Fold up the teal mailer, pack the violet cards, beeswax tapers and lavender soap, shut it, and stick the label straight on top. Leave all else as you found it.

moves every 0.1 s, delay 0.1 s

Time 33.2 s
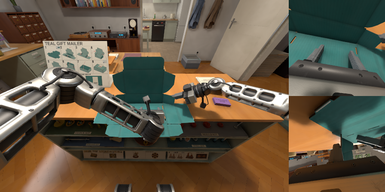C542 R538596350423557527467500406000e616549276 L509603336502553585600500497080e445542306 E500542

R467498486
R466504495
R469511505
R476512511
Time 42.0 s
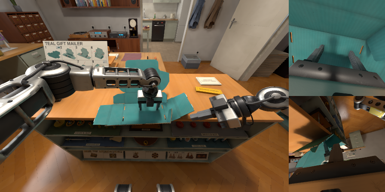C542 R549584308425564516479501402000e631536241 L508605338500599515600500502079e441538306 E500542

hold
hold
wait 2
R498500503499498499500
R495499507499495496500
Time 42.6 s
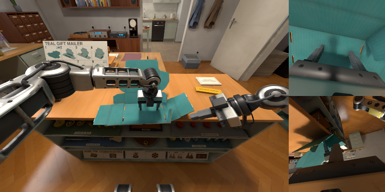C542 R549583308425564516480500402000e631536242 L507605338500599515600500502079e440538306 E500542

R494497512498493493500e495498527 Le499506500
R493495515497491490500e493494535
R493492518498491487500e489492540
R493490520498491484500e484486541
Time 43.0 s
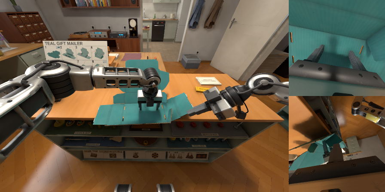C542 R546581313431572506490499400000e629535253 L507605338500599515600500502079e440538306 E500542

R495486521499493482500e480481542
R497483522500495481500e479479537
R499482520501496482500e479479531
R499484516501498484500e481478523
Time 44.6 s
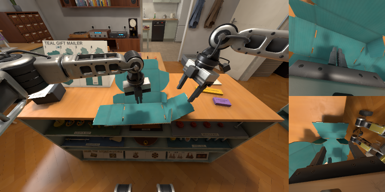C542 R544571329477597497538506408080e611520281 L492589336508599509597491522000e425532303 E500542

R487507509511457491500e479494518 L456487504489467484500
R475508510510458491500 L462498507488464482500
R458508510510460491500 L465503510488463482500
R444509510509462492500 L466503511488463483500
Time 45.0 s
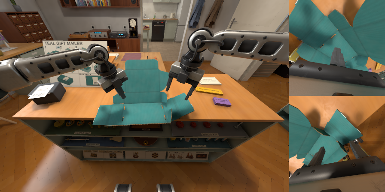C542 R535574333492600503587509451080e602519290 L474584338530595502568477569000e404534293 E500542

R439512509509464492500 L466502511489464483500
R442517509508468493500 L466503512489464482500
R459531506505479496500 L467506514489463482500
R477545502502491498500 L471511519489463482500
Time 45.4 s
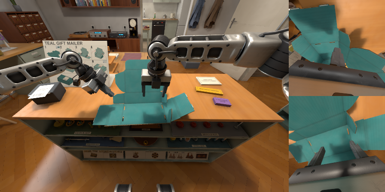C542 R510581337499599512600501501080e579519302 L459585344552585510513481597000e390540280 E500542

R488550500501497500500e487522506 L483524529489465483500
R492547500e490519504 L492535535490469485500
R497538500e495517502 L498526523494481491500
R499528500e498515501 L500509508
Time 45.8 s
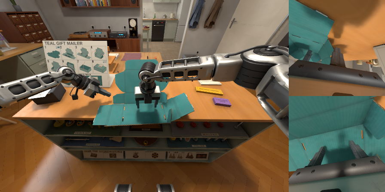C542 R504601337499599513600500507080e571528305 L451596356563574526462500592000e388546275 E500542

R500515500 L501500501
hold
hold
R500511499
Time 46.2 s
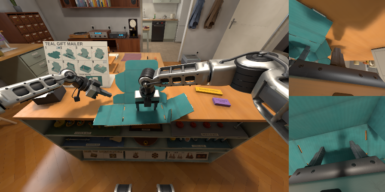C542 R504605337499599514600500506079e570532306 L451597357563573527460500592000e388548276 E500542

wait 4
L500501502
hold
hold
hold
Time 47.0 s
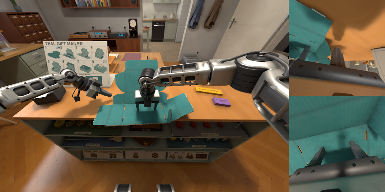C542 R504605337499599514600500506079e570532306 L452597357563573527460500592000e388548277 E500542

L517512502504501489500
L531520501508501480500
L523509489506500486500
L512491475
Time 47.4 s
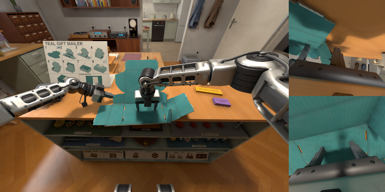C542 R504605337499599514600500506079e570532305 L459601357574559532460500592000e390555276 E500542

L516486469
R500511500 L524487473
L533494482
L537501491e508497514
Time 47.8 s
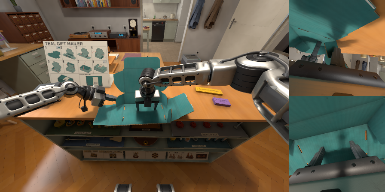C542 R504605337499599514600500506079e570532306 L467595346575558533460499592000e384552270 E500542

L536510502e515502521
L528512510
L501499504
L471484495
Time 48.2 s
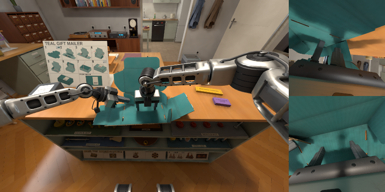C542 R504605337499599514600500506079e570532305 L480597346575558532461500592000e390552277 E500542

L454484500
L451492505500501499500
L457498486501505496500
L464501461502510493500
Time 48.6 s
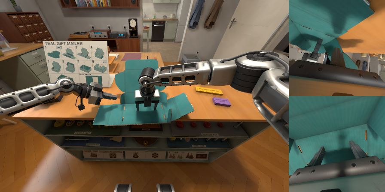C542 R504605337499599514600500506079e570532305 L461591345576556532462500593000e383550268 E500542

L469503449502512493500
L474506446502511493500
L485513444501509494500
L497519445500508495500
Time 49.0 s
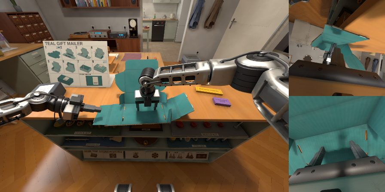C542 R504605337499599514600500506079e570532306 L448593322586547521477499597000e375547250 E500542

L510520451500507496500
L521517461500505497500
L532510480500503498500
L537503500
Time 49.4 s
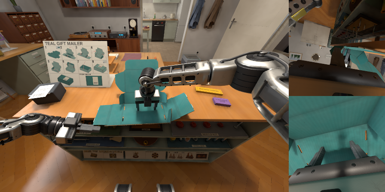C542 R504605337499599514600500506079e570532306 L454601303589543514485500599000e373543241 E500542

L525494518e506514520
L509487530e506508521
L508487534e507507523
L517490532e510511526
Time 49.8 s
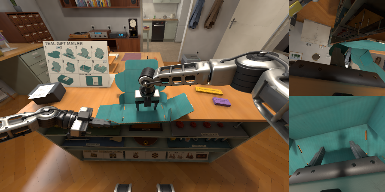C542 R504605337499599514600500506079e570532306 L464597311590542513486500599000e375548248 E500542

L527495524
L533502515
L534509502
L528510493
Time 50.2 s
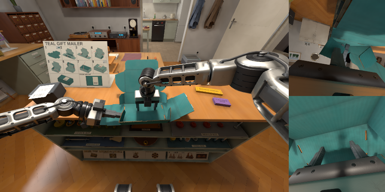C542 R504605337499599514600500506079e570532306 L476596320590542513486500599000e380554260 E500542

L501499498
L472486506
L458485501
L459490493
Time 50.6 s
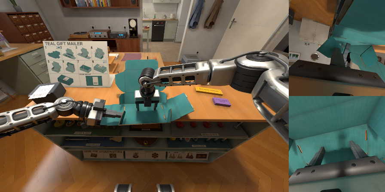C542 R504605337499599514600500506079e570532306 L473594319590542513486499599000e380554259 E500542

L474496494
L490499498
L498501500
hold
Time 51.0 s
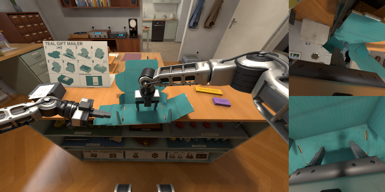C542 R504605337499599514600500506079e570532306 L463592316590542513486499599000e376549252 E500542

hold
hold
L496504496501493498500
L492507490502486495500
L491508487502483494500
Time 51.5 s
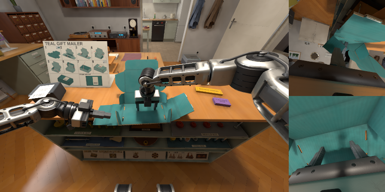C542 R504605337499599514600500506079e570532305 L463592315590541517482499598000e375548249 E500542

L491507488502482494500
L491509489501483495500
L493514490501486496500
L495517492501489497500
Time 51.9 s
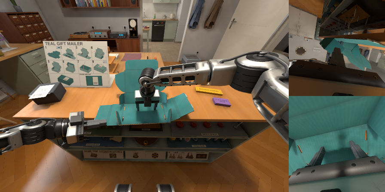C542 R504605337499599514600500506079e570532306 L459596309585533541456499590000e372542238 E500542

L496517493501490497500
L497517493502491497500e501512491
L502524498502494499500
L508533503500496500500
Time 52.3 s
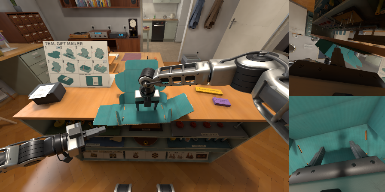C542 R504605337499599514600500506079e570532306 L457603306579528554443500582000e372544235 E500542

L515523513e511540499
L519507522e511532507
L512495521500500500500e506515510
L501487515e499497507
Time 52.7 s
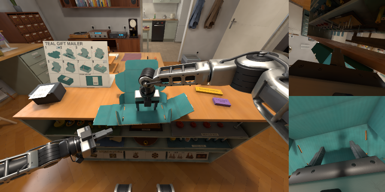C542 R504605337499599514600500506079e570532306 L463611311577527557441500580000e376560235 E500542

L493480510e494484503
L491474509
L497473514
L507474519
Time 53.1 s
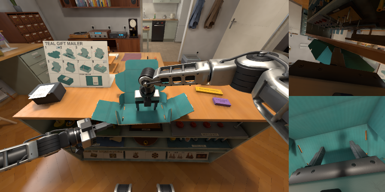C542 R504605337499599514600500506080e570532306 L462603315577528557441500580000e375555237 E500542

R501511499 L518478517
L525484512
L508497503
L484510493
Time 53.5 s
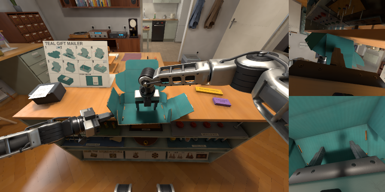C542 R504605337499599514600500506080e570532306 L468594322577528557441499581000e376554245 E500542

L474516480498501502500
L478514471497503504500
L485505472496506506500
L491495477495507509500
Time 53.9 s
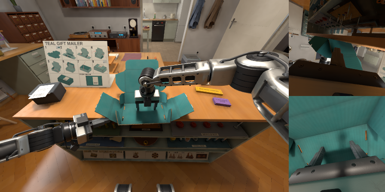C542 R504605337499599514600500506080e570532306 L460598314577531555442500582000e373548237 E500542

L492489481494507510500
L492489482494508510500
L495485488494509510500e501473496
L499481496494510510500e500479501
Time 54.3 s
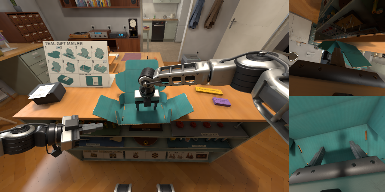C542 R504605337499599514600500506080e570532306 L456594304578546543452499588000e372533234 E500542

L500480500494510510500e501490504
L499479501495509510500e500501501
L498485502497506508500e500503502
L499493502498503504500
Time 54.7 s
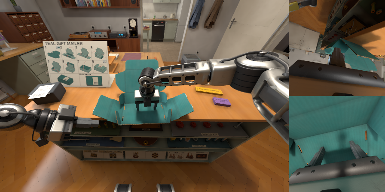C542 R504605337499599514600500506080e570532306 L456585302574561527466499594000e372528235 E500542

hold
hold
L500500501500500500500
hold
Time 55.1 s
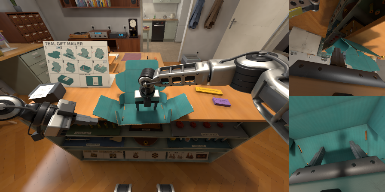C542 R504605337499599514600500506080e570532306 L455583303573564524468500595000e372529235 E500542

hold
hold
L500500502
L500500503
L499500503499500499500
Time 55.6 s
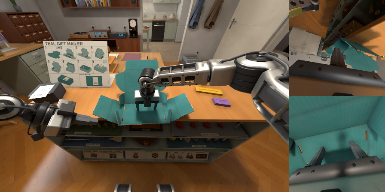C542 R504605337499599514600500506080e570532306 L455583303573564524468500595000e372529235 E500542

L499500504
L499500505499500499500e499510500
L500499505499499499500e499512501
L501498505498500499500e500512502
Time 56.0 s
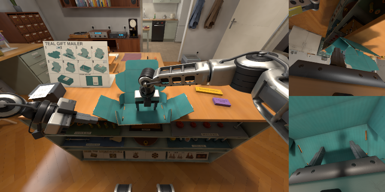C542 R504605337499599514600500506080e570532306 L455583304574563524468501595000e372531236 E500542

L502498506498501498500e500513504
L503499507e500512506
L504499506498502499500e500512508
L505498507498503499500e501511511
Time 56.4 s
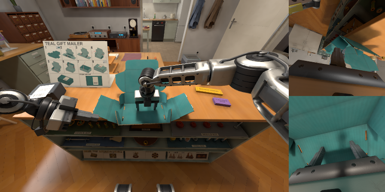C542 R504605337499599514600500506080e570532306 L456582306575562522469504595000e372537237 E500542

L506498507498503500500e502510513
L507498507498503501500e503509515
L508497507498504502500e503509516
L509497507498505502500e505507520
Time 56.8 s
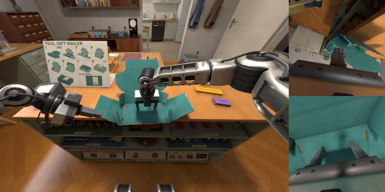C542 R504605337499599514600500506080e570532306 L459580309576563517473507596000e373541243 E500542

L509497507498506503500e505504521
L508497507498506505500e506500523
L507497507499506506500e506497522
L506497507499506507500e507494523
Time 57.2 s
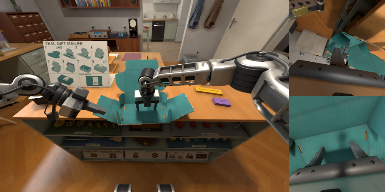C542 R504605337499599514600500506080e570532306 L463579311574567508481508598000e375543252 E500542

L505496507499505509500e507491522
L503496508500505510500e508488522
L501496508500505510500e508486520
L498495508500503510500e508483518
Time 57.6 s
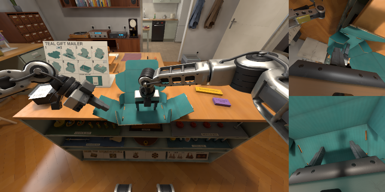C542 R504605337499599514600500506080e570532306 L465577314565576502489507599000e378540262 E500542

L497495508500503511500e507482516
L495494509501502511500
Re500504501 L494494509501501511500e507481511
L493494508501501510500e507479509
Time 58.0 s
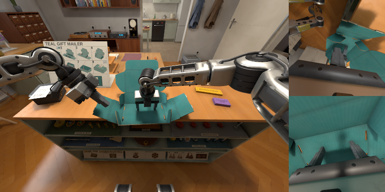C542 R504605337499599514600500506080e570532306 L463575318551586500493505600000e382533270 E500542

L493493508501500509500e507480507
L493494507501500509500e506484506
L493495506501500508500e504488504
L494496505501500506500e504489503
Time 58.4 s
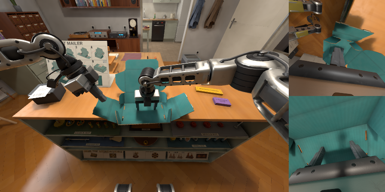C542 R504605337499599514600500506080e570531306 L460571321538592501492502600000e385524273 E500542

L495497504501499504500e503491501
L497498503501499503500e502495501
L498499502500500502500e501498501
Le501499501
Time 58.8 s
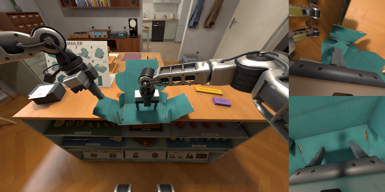C542 R504605337499599514600500506080e570531306 L458569322531595503491500600000e386520274 E500542

hold
hold
L507506510498500502540
L513511518497501504540
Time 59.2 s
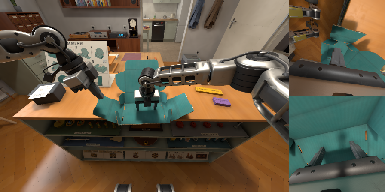C542 R504605338499599515600500506080e570531306 L458569323530595502492500600000e386520274 E500542

L516513520496502506540
L514512519496502506540
L514512519496501505540
L514512518496501505538
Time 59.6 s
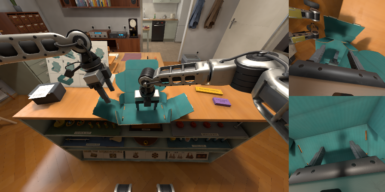C542 R504605337499599514600500506080e570531306 L465575331522597496494506600083e396519285 E500542

L512512516497501504500
L509514513498501503500
L505515508499501502500
L502515503
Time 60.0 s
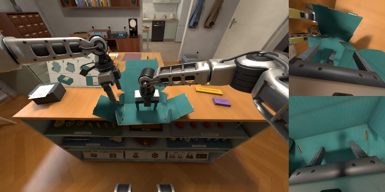C542 R504605337499599514600500506080e570531306 L470580337517598491495510599110e406520293 E500542

L500515501e501502501
L500514501
L500509501
L500505500
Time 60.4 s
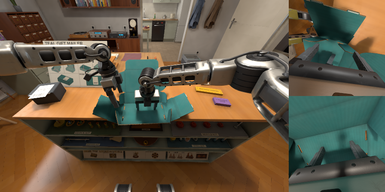C542 R504605337499599514600500506080e570531306 L470586337516598491495510599110e408522295 E500542

L500502495
L500502490
L500503488
L501503487
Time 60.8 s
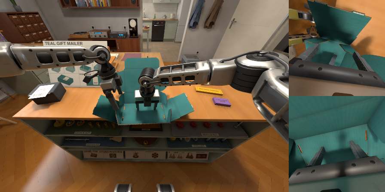C542 R504605338499599514600500506080e570531306 L470586334516598492495509599110e406522294 E500542

L501504487
L500505488
L500508493504500501500
L500510498508500501500
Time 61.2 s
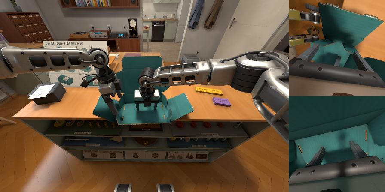C542 R504605338499599514600500506080e570531306 L470587329516598493495508600110e404522292 E500542

L499509500506500500500
hold
L500510501
hold
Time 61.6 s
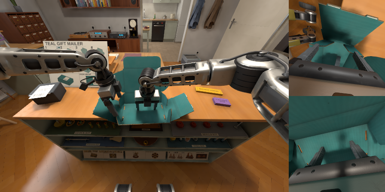C542 R504605338499599515600500506080e570532306 L470588328516599500495501600110e401522290 E500542

hold
R501502499499500500471 L500511505501500501494
R503492498 L500512508
R514477498 L500512505
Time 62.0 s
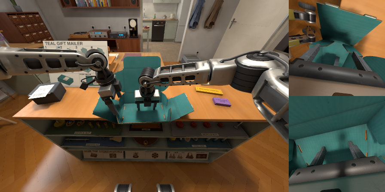C542 R504604337499599514600500506056e570531306 L470588330516599500495500600103e402522290 E500542

R524464497 L500513501500500500500
R525459490499500501500
R523458485498500502500
R533466487497500503500
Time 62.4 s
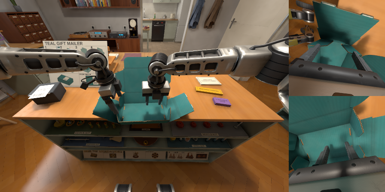C542 R513588333498599514600501506051e580524302 L470588331516599502495499600103e402522290 E500542

R547478492496500505500
R557489498495500506500 L504512499499500502500
R561496501495500506500e548506466 L508513499499500503500
R562499502495500506500e543507464 L510513500499500503500
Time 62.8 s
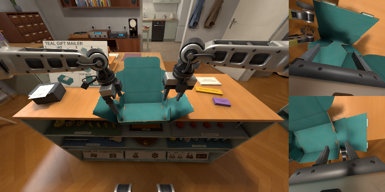C542 R535579330490599508599510506051e600521292 L471587331515599502495499600103e403522291 E500542

R562499502495500506500e537510464 L509513499499500503500
R559503503495500506500e530511466
R553509504496500505500e521509473
R533521506497500503500 L499513499
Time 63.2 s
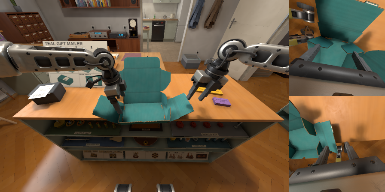C542 R562580331480598502598520505051e617525276 L474587331513599501495499600103e406521293 E500542

R513533508498500502500
R503538509499500501500
R499535508499500501500
R490521505
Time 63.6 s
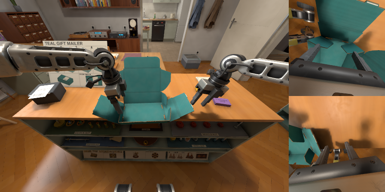C542 R568593334477597499597523505051e619531274 L474587331513599501495499600103e406521294 E500542

R481504501500500499500
R479488500501500495500
R482478500501500492500
R481474500500500491500
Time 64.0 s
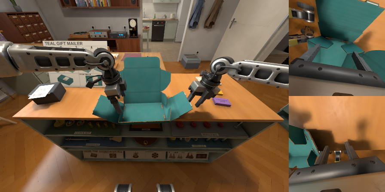C542 R561593335481598500598519505050e616531278 L474587331513599501495499600103e406521294 E500542

R477473500500500490500
R474474500500500489500e477478520
R475478500500500490500
R484487500500500494500
